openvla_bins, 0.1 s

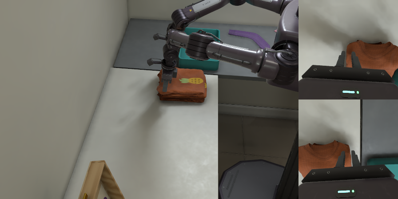R 95 -187 1953, -16 73 67, 10 -66 74, 20. L 76 -58 1806, -9 74 67, 10 -66 75, 20. Base. Camera 1245, -1 -75 -66

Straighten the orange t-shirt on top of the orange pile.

128 128 127 128 128 128 45 128 128 128 128 128 128 47 128 128 128
